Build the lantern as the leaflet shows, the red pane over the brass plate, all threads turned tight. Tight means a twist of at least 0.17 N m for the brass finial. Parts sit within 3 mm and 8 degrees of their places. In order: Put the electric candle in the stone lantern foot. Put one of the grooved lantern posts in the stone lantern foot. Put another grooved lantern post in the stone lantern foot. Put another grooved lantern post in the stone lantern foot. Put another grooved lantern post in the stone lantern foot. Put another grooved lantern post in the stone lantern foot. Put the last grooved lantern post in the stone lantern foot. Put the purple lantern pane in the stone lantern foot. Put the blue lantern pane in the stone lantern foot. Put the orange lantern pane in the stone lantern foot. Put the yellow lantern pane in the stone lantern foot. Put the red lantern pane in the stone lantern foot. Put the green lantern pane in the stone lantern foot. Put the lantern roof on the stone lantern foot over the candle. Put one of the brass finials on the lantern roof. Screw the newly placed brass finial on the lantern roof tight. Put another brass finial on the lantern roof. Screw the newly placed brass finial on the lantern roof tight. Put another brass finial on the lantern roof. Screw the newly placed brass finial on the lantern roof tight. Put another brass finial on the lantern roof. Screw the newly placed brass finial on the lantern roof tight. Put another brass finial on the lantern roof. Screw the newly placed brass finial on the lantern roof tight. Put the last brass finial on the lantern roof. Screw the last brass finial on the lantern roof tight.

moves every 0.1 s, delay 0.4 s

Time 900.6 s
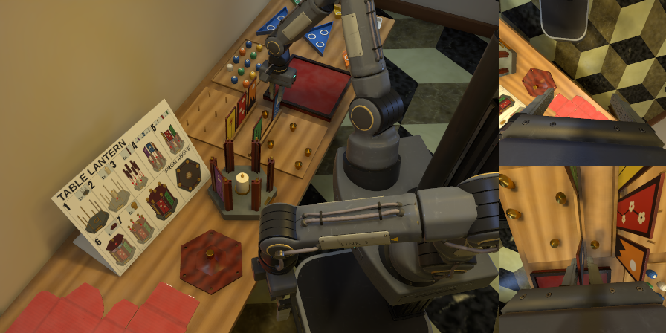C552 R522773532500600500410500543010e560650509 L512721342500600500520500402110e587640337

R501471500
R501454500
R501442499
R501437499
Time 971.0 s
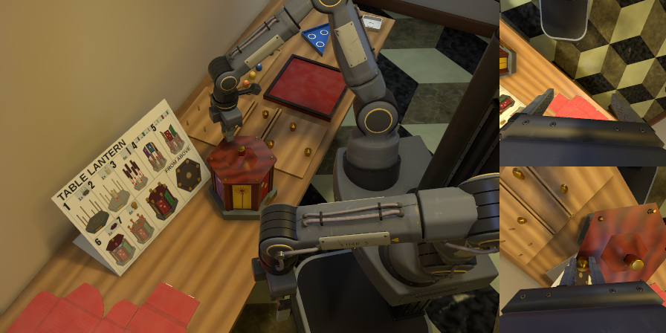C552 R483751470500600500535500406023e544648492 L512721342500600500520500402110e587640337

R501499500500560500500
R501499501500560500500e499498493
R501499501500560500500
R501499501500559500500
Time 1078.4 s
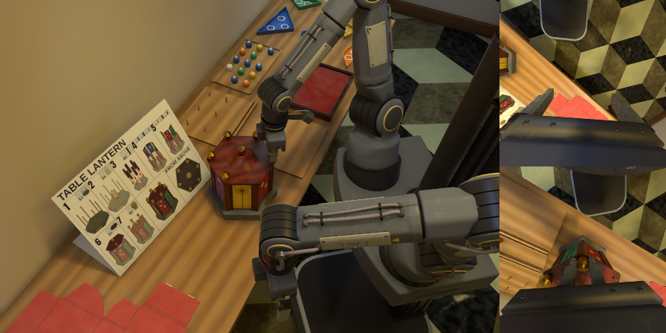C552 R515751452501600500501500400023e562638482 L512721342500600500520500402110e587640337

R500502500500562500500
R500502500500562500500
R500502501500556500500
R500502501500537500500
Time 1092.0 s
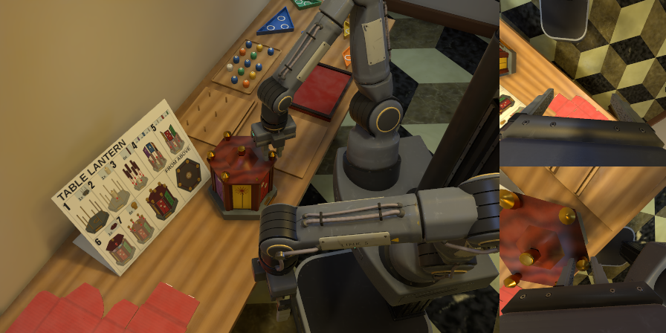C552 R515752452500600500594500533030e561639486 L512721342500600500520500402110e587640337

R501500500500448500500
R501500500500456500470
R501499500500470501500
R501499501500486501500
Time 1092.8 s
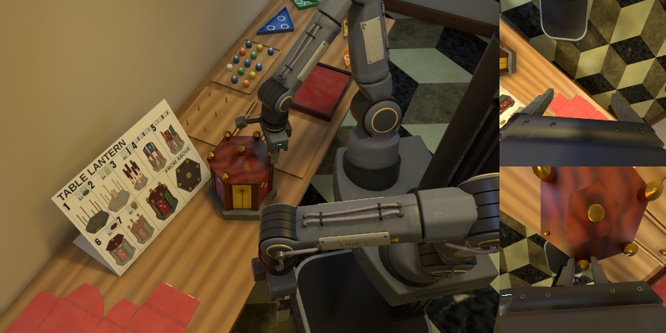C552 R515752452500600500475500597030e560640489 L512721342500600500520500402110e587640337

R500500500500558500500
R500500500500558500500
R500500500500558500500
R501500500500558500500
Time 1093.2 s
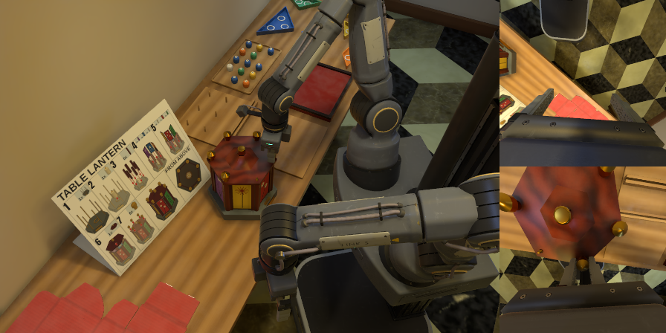C552 R515752452500600500522500597023e560640488 L512721342500600500520500402110e587640337

R501500501500558500500
R501500501500558500500
R501500501500558500500
R501500501500558500500
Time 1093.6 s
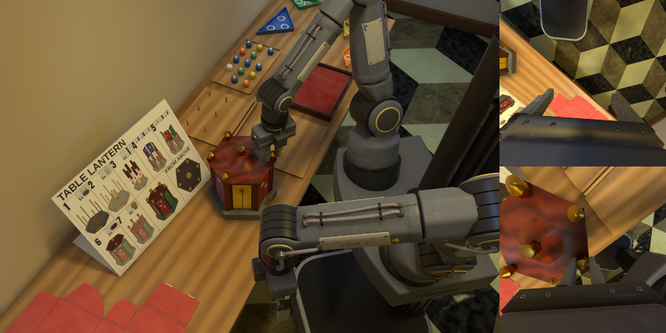C552 R515752452500600500588500547023e561640486 L512721342500600500520500402110e587640337

R501500501500559500500
R501500500500558500500
R501500500500558500500e502498492
R502500500500557500500
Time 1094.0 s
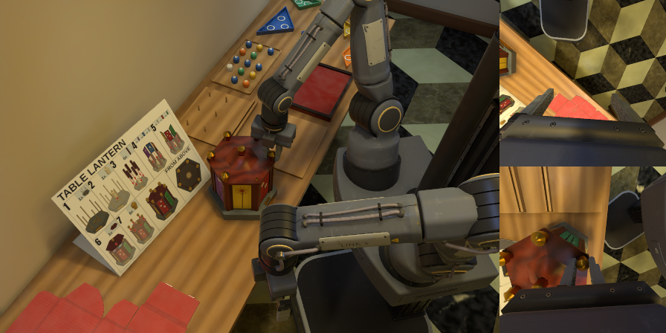C552 R515752452500600500589500454023e561639485 L512722341500600500520500402110e587640337

R502499500500558500500
R502499500500558500500
R502499500500559500500
R502500500500559500500
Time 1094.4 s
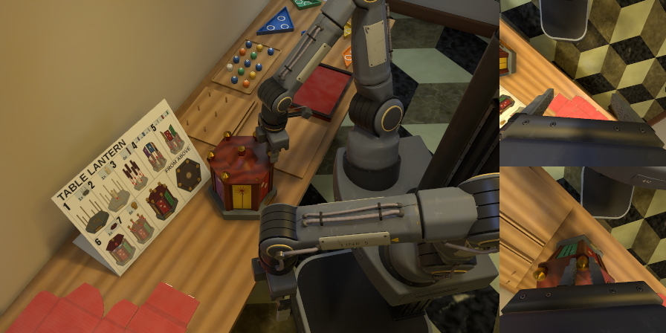C552 R515752452500600500523500403023e562638483 L512722342500600500520500402110e587640337

R502499500500559500500
R501499500500558500500
R501499499500557500500
R501499499500558500500
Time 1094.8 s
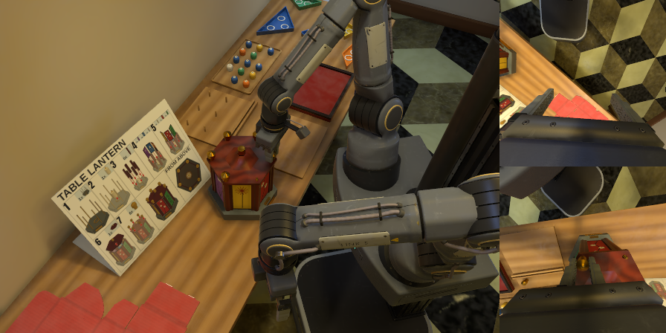C552 R515752452500600500441500419023e563638481 L512721342500600500520500402110e587640337

R501499500500560500500
R501500500500557500500
R501500500500542500500
R501500501500526500500
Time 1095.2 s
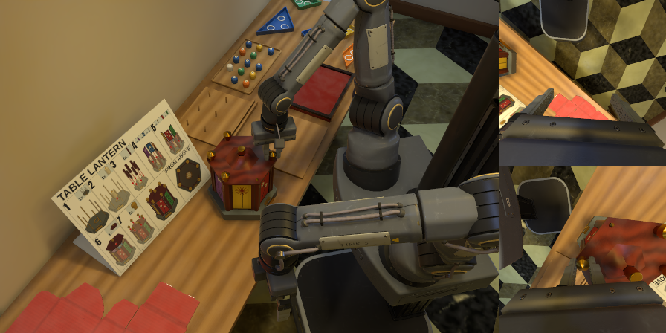C552 R515752452500600500400500491023e563637478 L512721342500600500520500402110e587640337

R501500501500513500500
hold
hold
hold
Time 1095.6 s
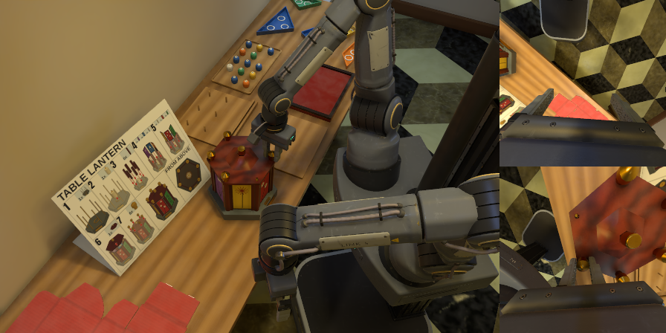C552 R515752452500600500418500557023e564637475 L512721341500600500520500402110e587640337

hold
R501500500500501500510
hold
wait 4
R501492501500496500500
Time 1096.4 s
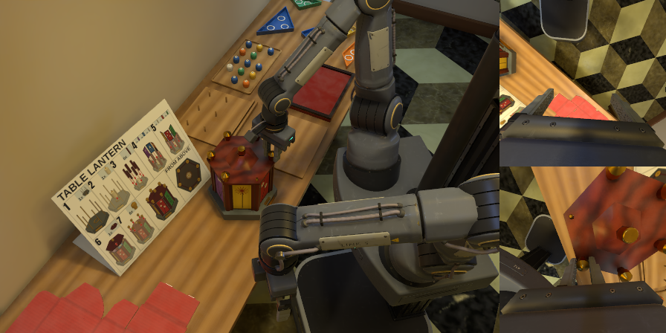C552 R515752452500600500422500562022e564636475 L512721342500600500520500402110e587640337

R501480503500488500500
R501472514500478500500
R501470531500468500500
R500477547500464500500
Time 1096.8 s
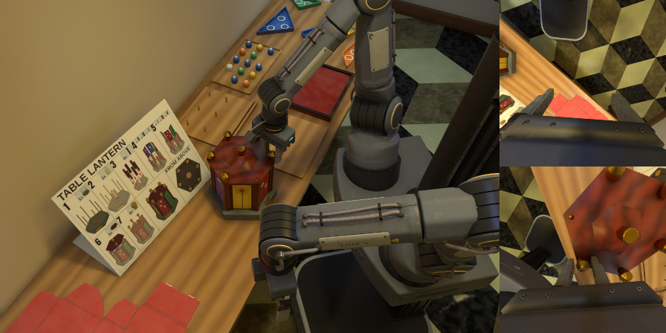C552 R515752452500600500422500563032e564636475 L512722342500600500520500402110e587640337

R500487557500464500500
R500499559500465500500
R500508559500465500500
R499516556501466500500
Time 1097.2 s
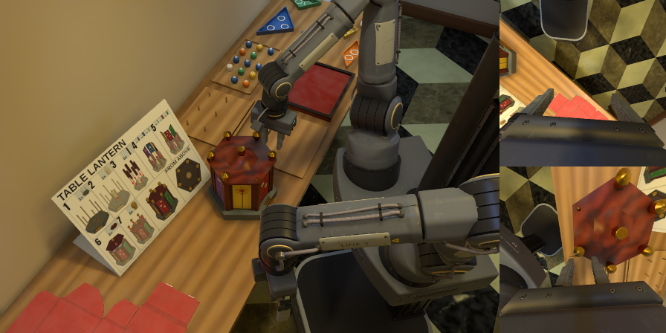C552 R515742458500600500407500536032e572637486 L512721341500600500520500402110e587640337

R500523553501467500500
R500528548501468500500
R500530547501469501500e458498477
R500531547501469501500e453504485
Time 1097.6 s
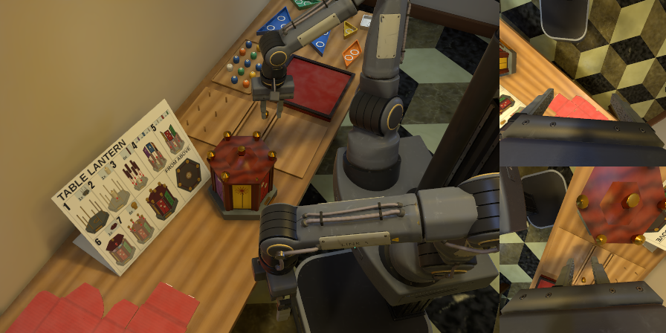C552 R514740482500600499401500484032e580639494 L512721342500600500520500402110e587640337

R500531548501468500500
R500534551501466500500
R500534550500466501500
R501535546500469501500
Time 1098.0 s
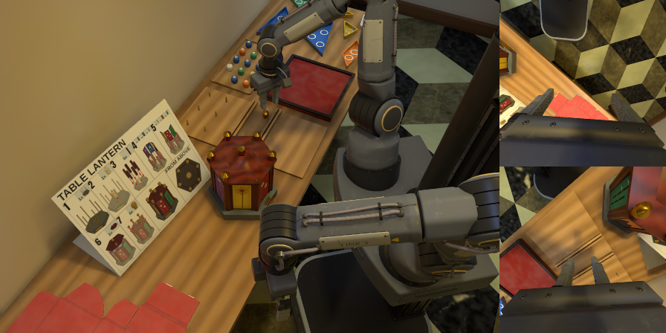C552 R514751504500600499420500441032e567638487 L512721342500600500520500402110e587640337

R501535532500478500500
R500533518501486500500
R500524507
R501514502
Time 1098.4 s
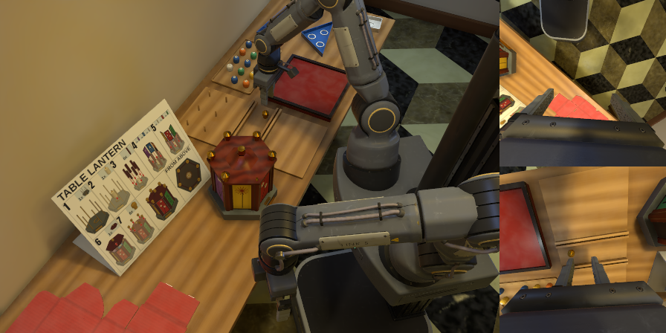C552 R514766525500600500457500410032e548646491 L512722342500600500520500402110e587640337

R501506500500500501500
R501503499
hold
R501500499
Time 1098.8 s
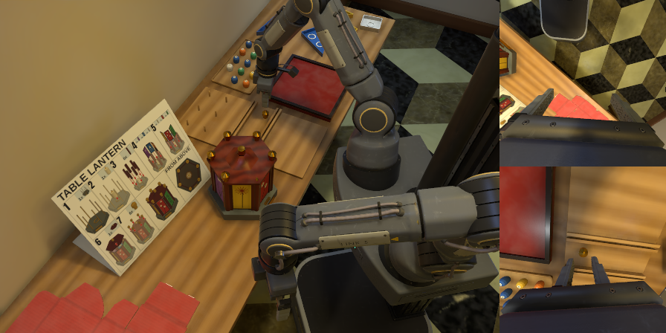C552 R514780534501600500478500402032e539655500 L512721342500600500520500402110e587640337

hold
hold
R501502500
R500512499
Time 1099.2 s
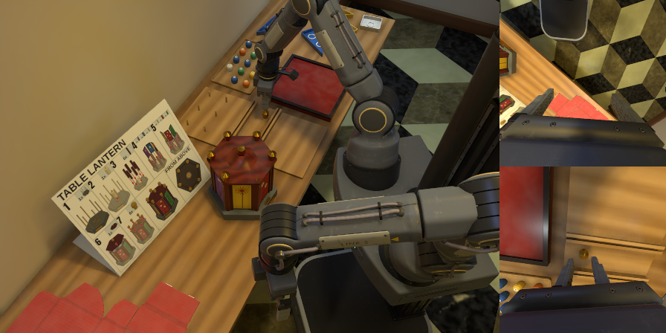C552 R514782534500600500478500402032e538657501 L512721342500600500520500402110e587640337

R500523499
R500527500
R501525500500500500467
R501515499
hold
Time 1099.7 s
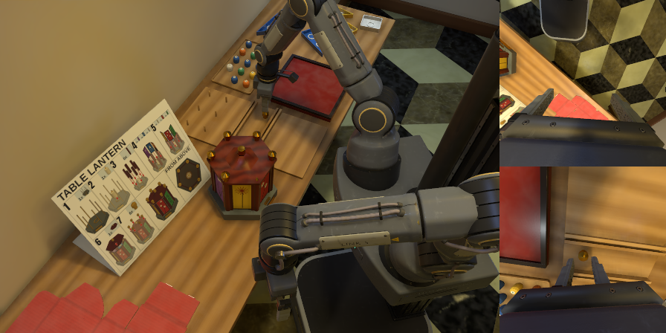C552 R513786534500600500478500402032e537658502 L512721342500600500520500402110e587640337

hold
R501499500
hold
R501497500
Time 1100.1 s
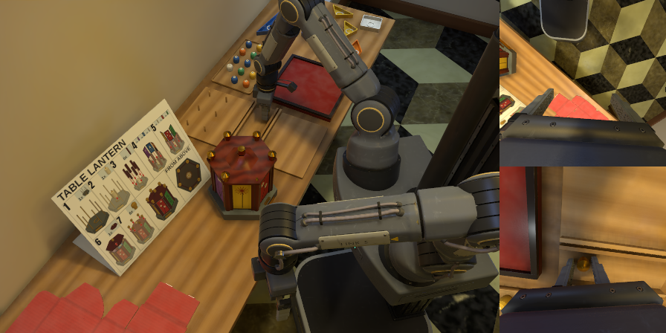C552 R513795534500600500478500402032e532665506 L512721342500600500520500402110e587640337

R501485500
R501470498500498500500
R500454491500492500500
R499445482500484500500
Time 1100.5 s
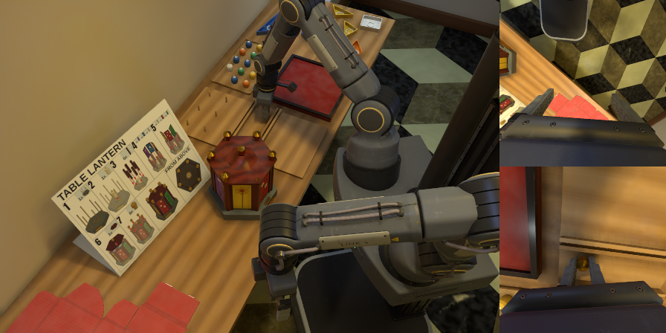C552 R513794534500600500478500402023e532665506 L512721342500600500520500402110e587640337

R499447469500470500500
R498453457500458500500
R497457451500452500500
R496457450500450499500
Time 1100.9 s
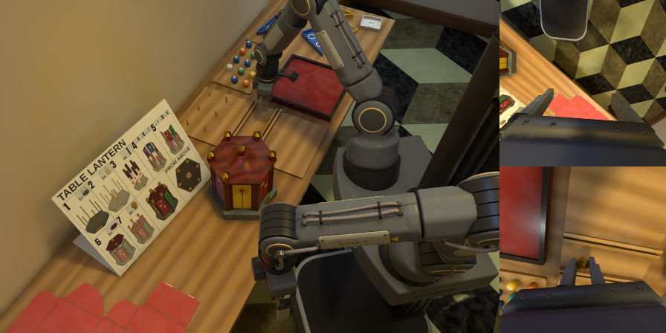C552 R513780532500600500486500401023e538657501 L512721342500600500520500402110e587640337

R496457450500449499500
R496458449500449500500
R497460447500450500500
R496464446500450500500
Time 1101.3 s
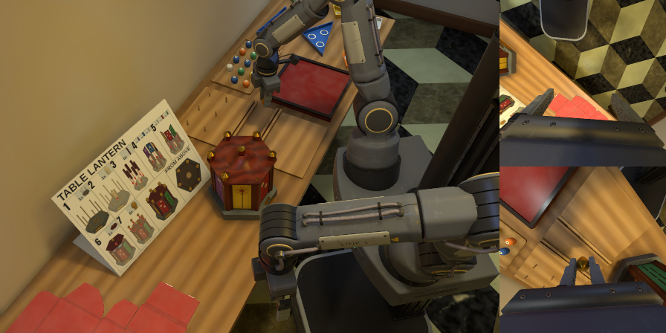C552 R512760514499600500546500411023e556643493 L512721342500600500520500402110e587640337

R496473443499449499500
R495482439499449499500
R495490435499449500500
R495495436499451500500
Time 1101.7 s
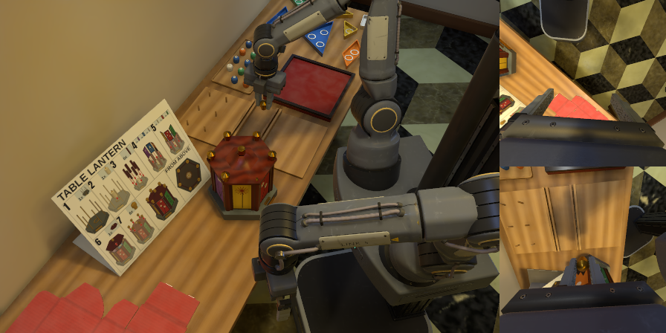C552 R510742492500600501594501466023e573639492 L512721342500600500520500402110e587640337

R496497436499451500500
R496498436499452500500
R496502443499457500500
R496507451499463500500
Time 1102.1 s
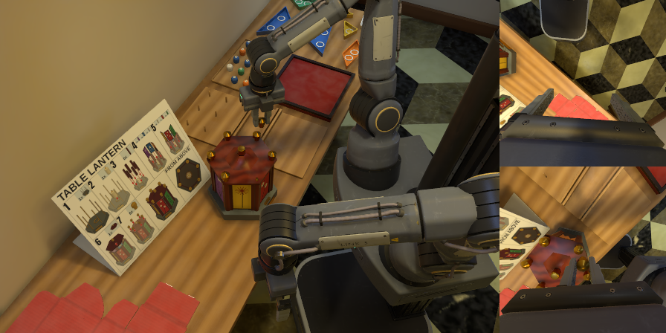C552 R507736466500600500591500540023e572638491 L512722342500600500520500402110e587640337

R498515469499476501500e479503481
R500520484500487501500
R501518494500495500500
R501513499
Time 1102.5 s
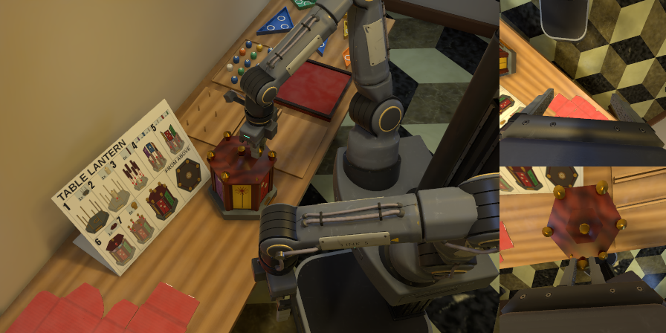C552 R505736440501600500545499589023e560639484 L512722341500600500520500402110e587640337

R500508501
R501506501
R501505501
R501503501
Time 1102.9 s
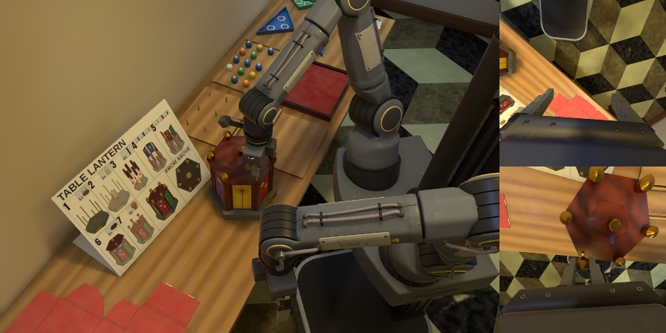C552 R504743433500600501528499596023e552640477 L512721341500600500520500402110e587640337

R501502501
R501501500
hold
hold
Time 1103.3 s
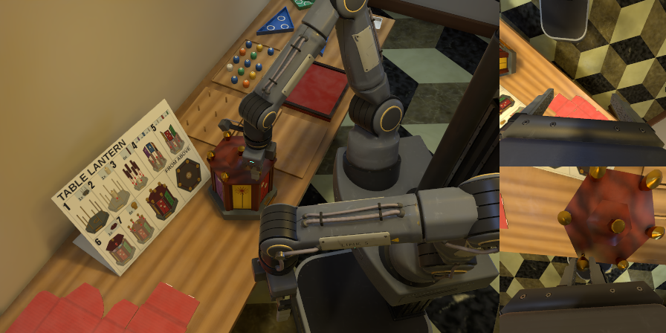C552 R504746433500600500529500596023e550641476 L512721341500600500520500402110e587640337

hold
R500502501499488501500
R500505501499475501500
R501506500500470501500
R501504500500471501500
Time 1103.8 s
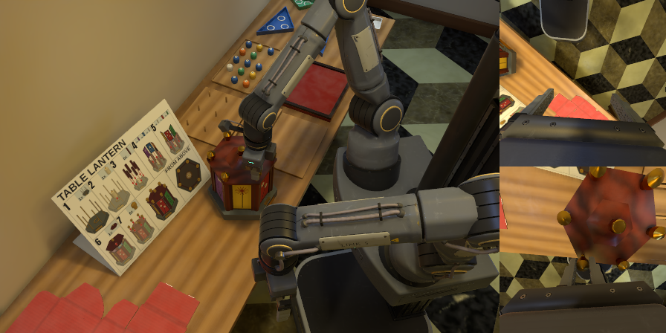C552 R504747433500600500529500596023e550641476 L512721341500600500520500402110e587640337

R501504500500473500500
R501504500500476500500
R501504500500480500500
R501503500499488500500
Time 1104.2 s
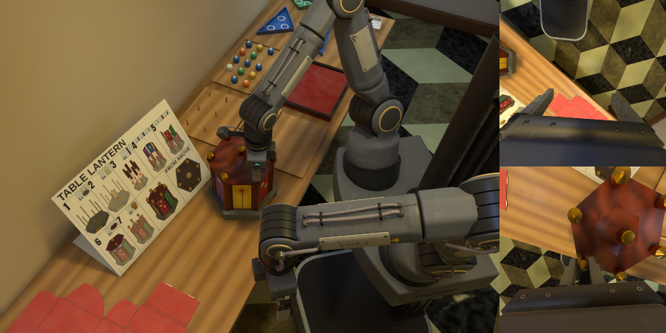C552 R504749433500600500500500600023e548642477 L512721342500600500520500402110e587640337

R501502500500516500500
R501502501500543500500
R501502501500557500500
R501502501500561500500
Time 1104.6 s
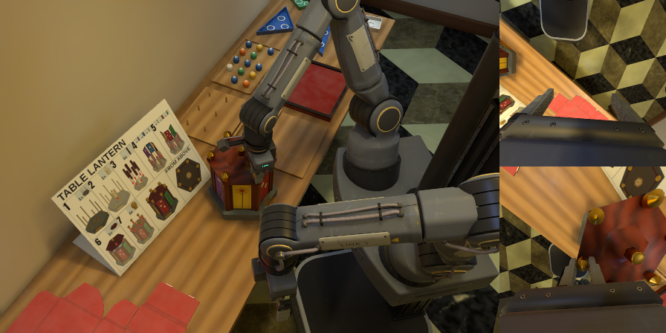C552 R504751433500600500467500595023e546643478 L512722341500600500520500402110e587640337

R501502501500563500500
R501502500500561500500e505496485
R501502500500561500500
R501502500500563500500
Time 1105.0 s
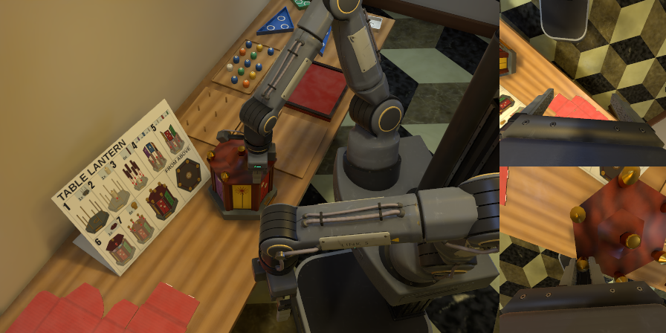C552 R504751433499600500511500599023e547642476 L512722341500600500520500402110e587640337

R501502500500562500500
R501502500500561500500
R501502500500561500500
R501502500500561500500
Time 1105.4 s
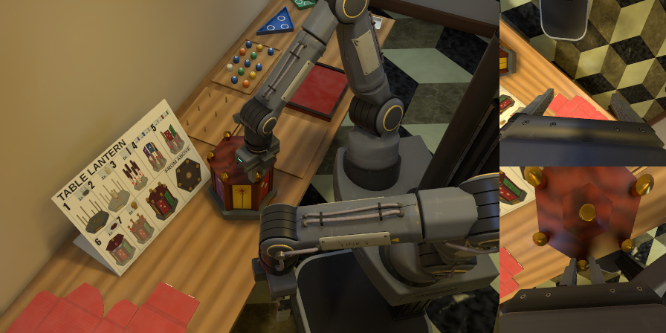C552 R504751434499600500578500563023e550640471 L512722342500600500520500402110e587640337

R501502500500561500500e505498482
R501502500500562500500
R501502500500561500500
R500502500500562500500
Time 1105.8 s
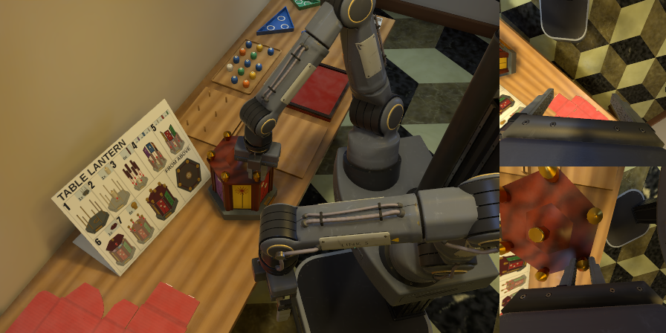C552 R504751434500600501594500467023e552639466 L512721342500600500520500402110e587640337

R500502500500561500500
R500502500500562500500e507500476
R500502500500561500500
R500502500500562500500
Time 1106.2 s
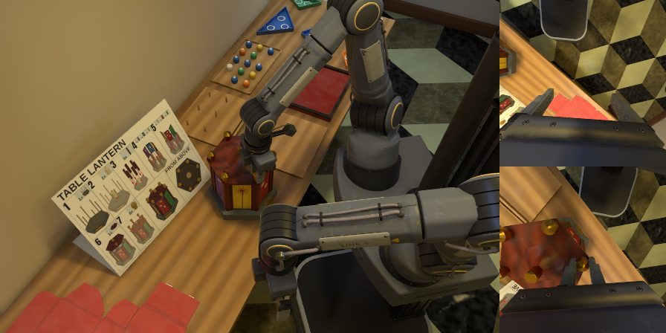C552 R505751434501600501534501406023e555638460 L512722341500600500520500402110e587640337

R500502500500562500500
R500502501500561500500
R500502501500562500500
R500502501501557500500
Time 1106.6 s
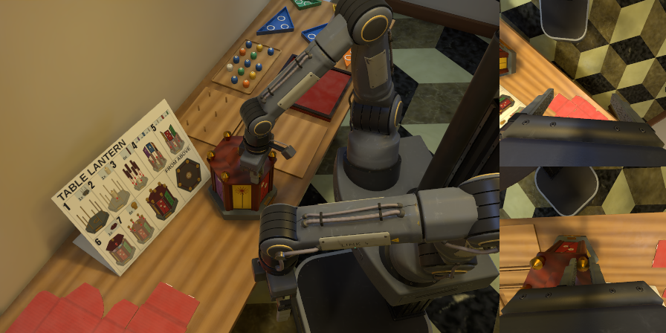C552 R505751433501600500449501414023e558638451 L512721341500600500520500402110e587640337

R501502501501536500500
hold
R501502501500504500500
hold
